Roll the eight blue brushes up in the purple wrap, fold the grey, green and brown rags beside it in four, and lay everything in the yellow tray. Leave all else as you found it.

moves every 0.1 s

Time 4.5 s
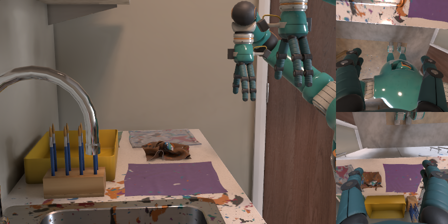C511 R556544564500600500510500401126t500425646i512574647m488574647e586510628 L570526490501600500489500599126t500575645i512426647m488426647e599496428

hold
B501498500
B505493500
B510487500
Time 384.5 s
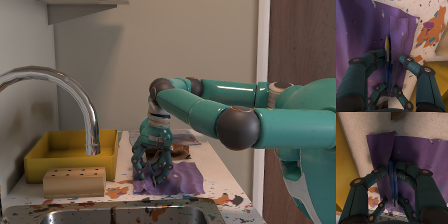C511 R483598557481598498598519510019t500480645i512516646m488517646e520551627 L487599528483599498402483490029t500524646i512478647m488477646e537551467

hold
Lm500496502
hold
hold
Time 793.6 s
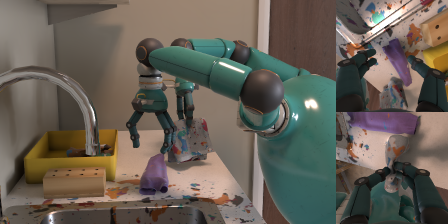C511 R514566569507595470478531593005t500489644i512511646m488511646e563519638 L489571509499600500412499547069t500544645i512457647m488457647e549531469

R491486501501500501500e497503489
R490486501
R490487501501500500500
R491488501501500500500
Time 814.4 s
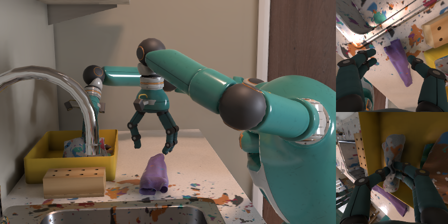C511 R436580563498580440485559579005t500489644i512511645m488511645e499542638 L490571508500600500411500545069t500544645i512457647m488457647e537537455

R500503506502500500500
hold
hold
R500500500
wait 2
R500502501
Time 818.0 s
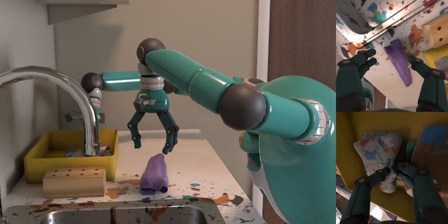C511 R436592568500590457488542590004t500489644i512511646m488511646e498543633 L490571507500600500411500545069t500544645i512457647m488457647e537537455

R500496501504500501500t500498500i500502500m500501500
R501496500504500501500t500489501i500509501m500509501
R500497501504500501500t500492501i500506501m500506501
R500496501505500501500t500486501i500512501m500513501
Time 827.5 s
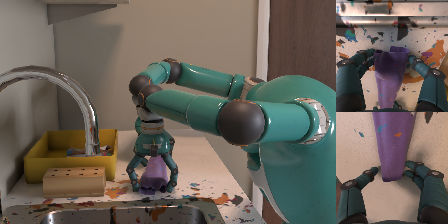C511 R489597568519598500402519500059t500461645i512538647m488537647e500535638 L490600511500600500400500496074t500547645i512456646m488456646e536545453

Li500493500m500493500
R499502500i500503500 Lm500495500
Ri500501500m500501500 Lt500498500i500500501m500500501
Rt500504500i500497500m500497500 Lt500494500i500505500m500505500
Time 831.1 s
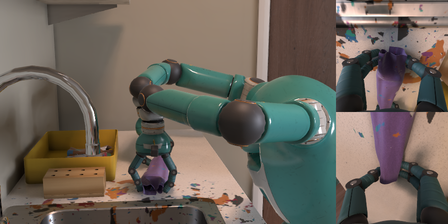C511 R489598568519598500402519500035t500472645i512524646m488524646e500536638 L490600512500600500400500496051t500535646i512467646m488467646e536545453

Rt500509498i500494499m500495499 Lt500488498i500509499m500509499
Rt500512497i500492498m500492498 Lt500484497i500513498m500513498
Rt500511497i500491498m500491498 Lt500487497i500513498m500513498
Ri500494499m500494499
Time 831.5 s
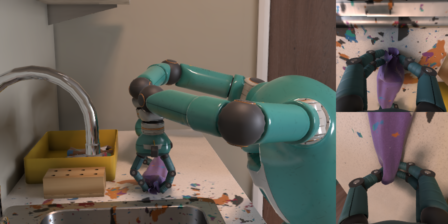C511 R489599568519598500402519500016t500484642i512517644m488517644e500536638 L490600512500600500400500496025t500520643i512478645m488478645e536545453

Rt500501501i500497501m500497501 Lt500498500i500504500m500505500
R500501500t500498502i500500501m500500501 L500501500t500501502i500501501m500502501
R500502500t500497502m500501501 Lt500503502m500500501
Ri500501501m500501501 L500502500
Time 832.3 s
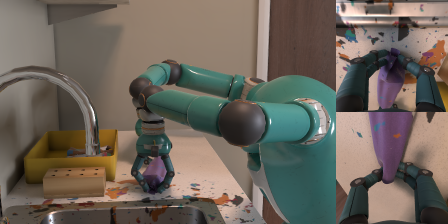C511 R489599568519598500402519500016t500481645i512515645m488515645e500536638 L490600512500600500400500496020t500520644i512483645m488483645e536545453

Rt500497501i500505502m500506502 Lt500506501i500493501m500493501
Rt500496501i500507502m500507502 L500502500t500508501i500491501m500491501
Rm500508501 Li500491501m500491501
Rt500498500i500508502m500509502 L500502500t500506501i500492501m500492501
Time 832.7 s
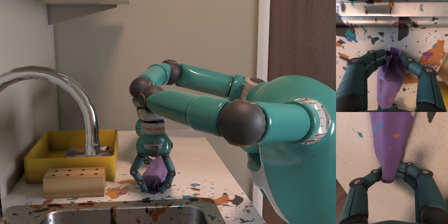C511 R489598568519598500402519500021t500478646i512516645m488516645e500536638 L490600512500600500400500496032t500526645i512477646m488477646e536545453

Ri500509502m500509502 Li500493502m500493502
R499502500i500510502m500509502 Lt500503501i500494502m500494502
Rt500501500i500508503m500508503 Lt500501500i500497501m500497501
Ri500508503 Lt500494499i500503500m500503500
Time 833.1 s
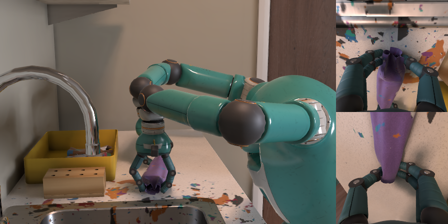C511 R490598568519598500402519500025t500477646i512519646m488520645e500536638 L490600512500600500400500496039t500529646i512474646m488474646e536545453

Rt500503499i500502501m500502501 L500502500t500487496i500508498m500508498
R498503501t500507498i500497500m500497500 Lt500484495i500511497m500511497
R498502501t500510497i500494499m500494499 Lt500487496i500511497m500511497
Rt500512496i500491498m500492498 L500501500i500507499
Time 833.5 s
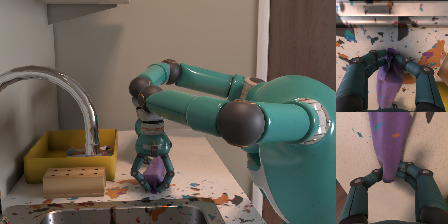C511 R489598568519598500402519500016t500484644i512516646m488517645e500536638 L490601511500600500400500496013t500514641i512484644m488484644e536545453

Rt500508497 Lt500499501i500503501m500503501
R500501500t500502500i500497500m500497500 L500501500t500502502i500500501m500500501
R500502500t500498502m500500501 L500502500t500503503i500498502m500499502
Rt500497502i500501501m500501501 L500503500t500503502
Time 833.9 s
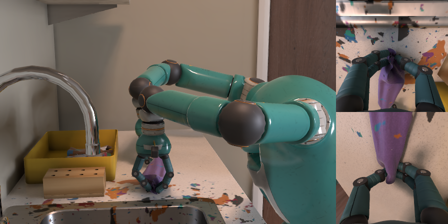C511 R489599568519598500402519500006t500489643i512512645m488512645e500536638 L490601512500600500400500496010t500514643i512487644m488486644e536545453

Rt500498502 Lm500498502
R500502500t500498501m500502501 Lt500503501
Ri500502501 L500503500
L500502500t500503501i500497501
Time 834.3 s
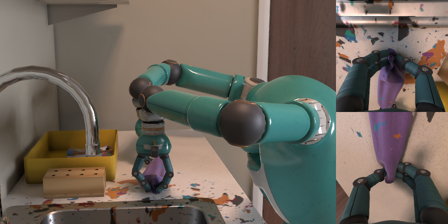C511 R489599568519598500402519500008t500486644i512512645m488512645e500536638 L490600512500600500400500496012t500515644i512487645m488487645e536545453

Lm500497501
Rt500498500i500503501m500503501 Lt500503501i500496501m500496501
Rt500497501i500504502m500504502 Lt500504502i500495502m500494502
Rt500496501i500506502m500505502 Lt500505502i500494502m500494502
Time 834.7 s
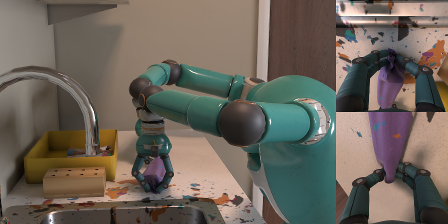C511 R489599568519598500402519500010t500485645i512512645m488512645e500536638 L490600512500600500400500496014t500517644i512485645m488485645e536545453

Lt500505501i500494501m500494501
Ri500507502m500506502 Lt500505501i500494501m500494501
Ri500507502m500507502 Lt500505501i500494501m500494501
Ri500508502m500508502 L500502499i500494501m500494501
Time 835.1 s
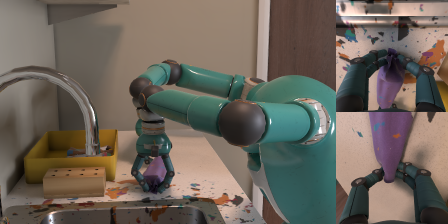C511 R489598568519598500402519500014t500482645i512513645m488513645e500536638 L490600512500600500400500496022t500520645i512481646m488481646e536545453

R499502500i500504502m500504502 Lt500502501i500496501m500497501
Rt500501500i500504502m500504502 Lt500495499i500503500m500503500
Rt500502500i500501501m500501501 Lt500489496i500509498m500509498
Rt500506499i500498500m500498500 Lt500485495i500512497m500512497
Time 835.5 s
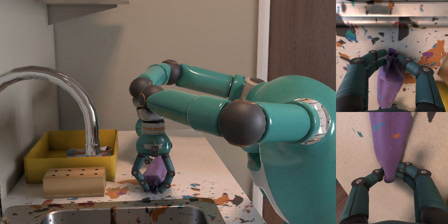C511 R489598568519598500402519500014t500483645i512513646m488514646e500536638 L490600511500600500400500496017t500517644i512482646m488482646e536545453

Rt500509497i500495499m500495499 L499502500i500510497m500510497
Rt500512496i500492498m500493498 Lt500492498i500507498m500507498
Rt500508497i500494498 L500501500t500497500i500504500m500504500
Rt500502500i500497500m500498500 Lt500500501i500501501m500501501
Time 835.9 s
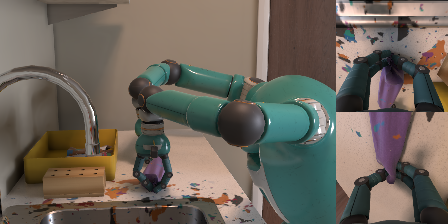C511 R489599568519598500402519500001t500491643i512509645m488509645e500536638 L490601511500600500400500496000t500507642i512491644m488490644e536545453

Rt500500501i500499500m500499500 L500502500t500502501i500499501m500500501
R500502500t500499501i500500501m500500501 Lt500502502i500499501
Lt500503502i500498501m500499501
Rt500499500m500501501 Lt500503502i500497502m500498502
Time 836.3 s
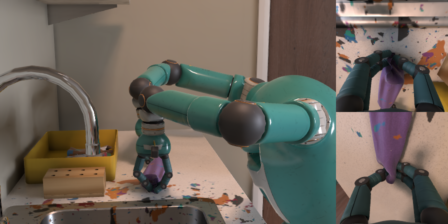C511 R489599568519598500402519500002t500489644i512509645m488509645e500536638 L490600511500600500400500496002t500509643i512491644m488490644e536545453

hold
Ri500501501m500502501 Lm500497501
Rt500498501i500502501 L500502500t500503502i500497502m500497502
R500502500t500502499i500500501m500500501 Lt500504502
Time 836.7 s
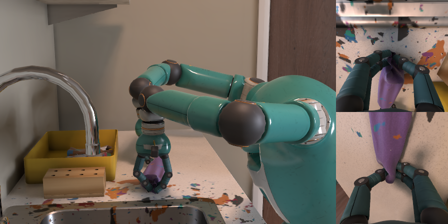C511 R489599568519598500402519500004t500488645i512509645m488509645e500536638 L490600511500600500400500496003t500510644i512490645m488490645e536545453

Rt500505498i500497499m500498499 Lt500504502i500497502m500497502
Rt500507498i500496499m500496499 Lt500504502i500497502
R500501500t500507497i500495498m500495498 Lt500503501i500498501m500498501
Rt500511495i500492497m500492497 L500502500t500496499i500502499m500503499
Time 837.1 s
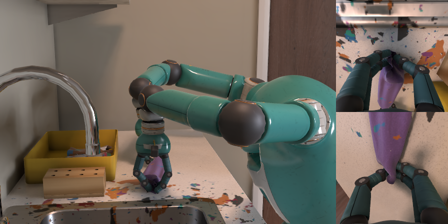C511 R489599568519598500402519500001t500490644i512508645m488508645e500536638 L490600512500600500400500496005t500512645i512490646m488489646e536545453

R500502499t500511495 Lt500491497i500506498m500507498
Lt500488495i500508497m500509497
Lt500492496
Lt500494497i500505498m500506498
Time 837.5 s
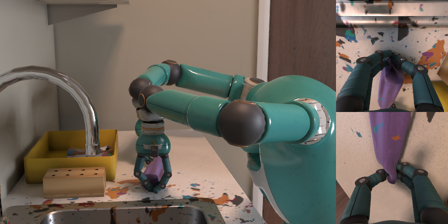C511 R489599568519598500402519500000t500491644i512508645m488508645e500536638 L490600512500600500400500496000t500507644i512493645m488492646e536545453

L500502500t500496499i500503499m500504499
Lt500497499i500502499m500503499
Lt500496499m500504499
Rt500511495i500492497m500492497 Lt500491496i500506498m500508497
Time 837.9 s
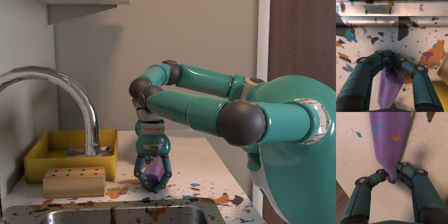C511 R489599568519598500402519500000t500491644i512508645m488508645e500536638 L490600512500600500400500496000t500508644i512493645m488492646e536545453

R500502500 Lt500489495i500509497m500509497
Lm500510496
hold
Lt500489494
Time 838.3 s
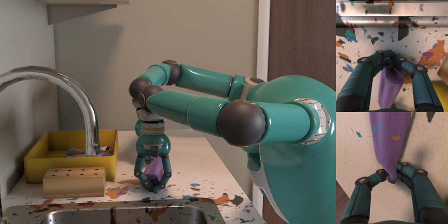C511 R489599568519598500402519500000t500491644i512508645m488508645e500536638 L490600512500600500400500496000t500507644i512494645m488492646e536545453

hold
hold
Lt500489495
hold
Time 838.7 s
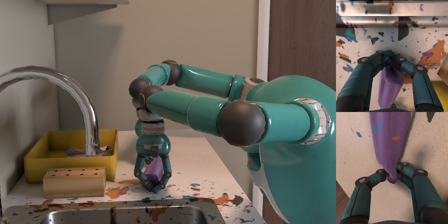C511 R489599568519598500402519500000t500491644i512508645m488508645e500536638 L490600512500600500400500496000t500507644i512494645m488492645e536545453

hold
hold
hold
hold
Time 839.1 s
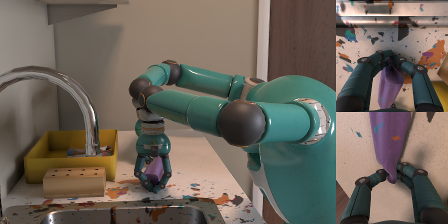C511 R489599568519598500402519500000t500491644i512508645m488508645e500536638 L490600512500600500400500496000t500507644i512494645m488492646e536545453

hold
hold
hold
hold
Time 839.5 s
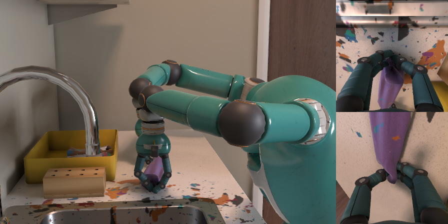C511 R489599568519598500402519500000t500491644i512508645m488508645e500536638 L490600512500600500400500496000t500507644i512494645m488492646e536545453

hold
hold
hold
hold
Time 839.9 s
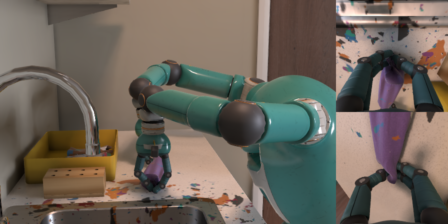C511 R489599568519598500402519500000t500491644i512508645m488508645e500536638 L490600512500600500400500496000t500507644i512494645m488492646e536545453

hold
hold
hold
hold
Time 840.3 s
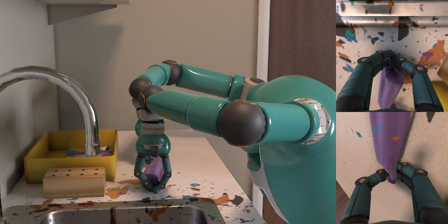C511 R489599568519598500402519500000t500491644i512508645m488508645e500536638 L490600512500600500400500496000t500507644i512494645m488492646e536545453

hold
hold
hold
hold
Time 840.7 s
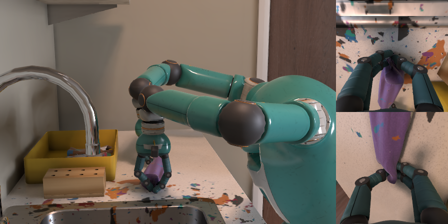C511 R489599568519598500402519500000t500491644i512508645m488508645e500536638 L490600512500600500400500496000t500507644i512494645m488492646e536545453

hold
hold
hold
hold
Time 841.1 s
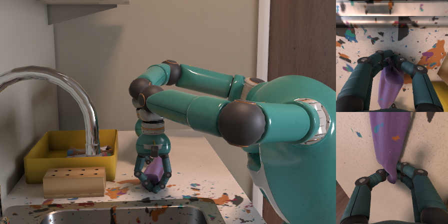C511 R489599568519598500402519500000t500491644i512508645m488508645e500536638 L490600512500600500400500496000t500507644i512494645m488492646e536545453

hold
hold
hold
hold
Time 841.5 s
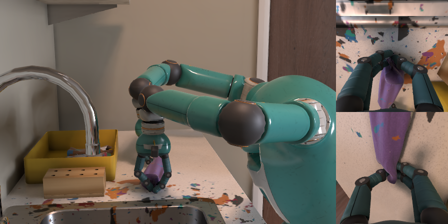C511 R489599568519598500402519500000t500491644i512508645m488508645e500536638 L490600512500600500400500496000t500507644i512494645m488492646e536545453

hold
R500500500 L500501500
R500498500 L500499500
R500496499500500501500 L500497500
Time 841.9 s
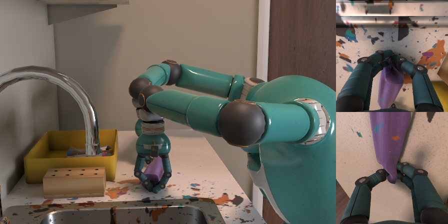C511 R489599568519598500402519500000t500491644i512508645m488508645e500536638 L490600512500600500400500496000t500507644i512494645m488492646e536545453

R500495499500500502500t500512495 L500495500
R501494500 L500493500
R500493500500500501500 L500493500
R500493500500500502500i500491496m500491496 L500493500
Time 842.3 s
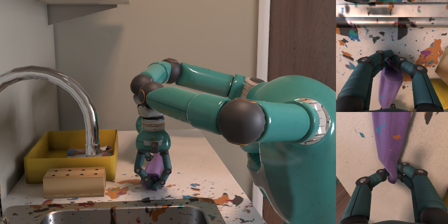C511 R489596568517599500401517500000t500491644i512508645m488508645e501534638 L490598512500600500400500496000t500507644i512494645m488492646e536544453

R500493500 L500493501
R500492499500500501500 L500492501
R500493499500500502500 L500493501
R500494500 L500494500
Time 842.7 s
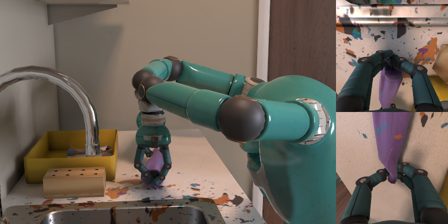C511 R489593567514599500401514500000t500491644i512508645m488508645e501532639 L490594512500600500400500496000t500507644i512494645m488492646e536543454

R500494500500500501500 L500495500
R500495500 L500495500
R500496500500500501500 L500496500
hold
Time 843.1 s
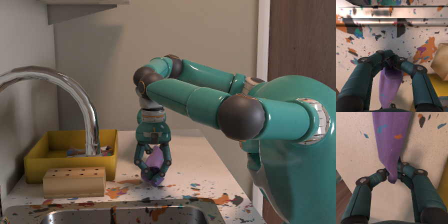C511 R489591568513599500401513500000t500491644i512508645m488508645e502531639 L490592512500600500400500496000t500507644i512494645m488492646e536542454

hold
hold
hold
hold
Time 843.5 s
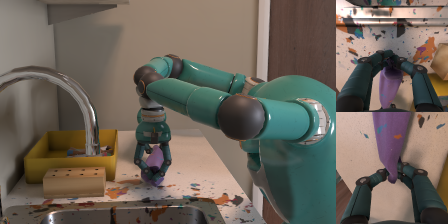C511 R489590567512599500401512500000t500491644i512508645m488508645e502531639 L490592512500600500400500496000t500507644i512494645m488492646e536542454

hold
hold
hold
hold
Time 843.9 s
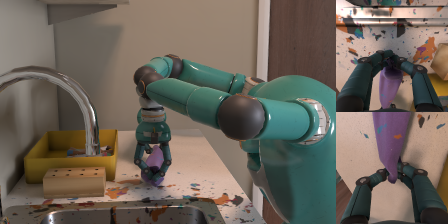C511 R489590568512599500401512500000t500491644i512508645m488508645e502531639 L490592512500600500400500496000t500507644i512494645m488492646e536542454

hold
hold
hold
hold
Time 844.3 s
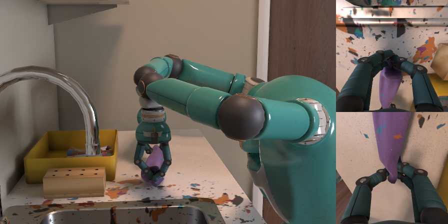C511 R489590568512599500401512500000t500491644i512508645m488508645e502531639 L490592512500600500400500496000t500507644i512494645m488492646e536542454

hold
hold
hold
hold
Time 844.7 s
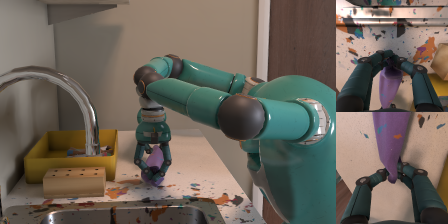C511 R489590567512599500401512500000t500491644i512508645m488508645e502531639 L490592512500600500400500496000t500507644i512494645m488492646e536542454

R500497500 L499497501
R500494501 L499493501
R499491501499500501500 L499490501
R499490501499500502500 L499489501
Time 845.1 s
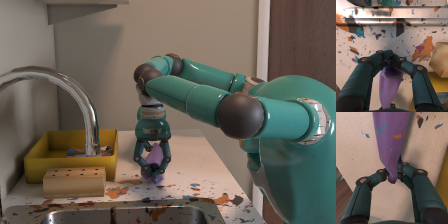C511 R489588568512599500401512500000t500491644i512508645m488508645e502530639 L490590512500600500400500496000t500507644i512494645m488492646e536541454

R499489502 L499488502
R498488502501500501500 L499487502500500501500
R498487502500500502500 L499487502
R498487501500500502500 L499487502
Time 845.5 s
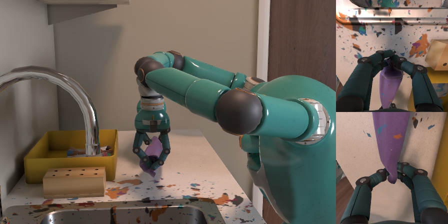C511 R488583569509600500400509500000t500491644i512508645m488508645e503527640 L489584513499600500400499496000t500507644i512494645m488492646e535539455

R498487502 L499487502
R498488502500500501500 L498488502
R497489503500500502500e504491502 L497489503500500501500
R496489504500500502500 L496489504
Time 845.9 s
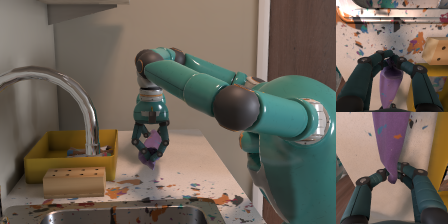C511 R487578569507600500400507499000t500491644i512508645m488508645e504524641 L488579514499600500400499496000t500507644i512494645m488492646e534537457

R495489504500500502500 L496489504500499501500
R494489504500499502500 L495489505500499501500
R493489505500499503500 L494489505
R493489505500500503500 L494489505499500501500
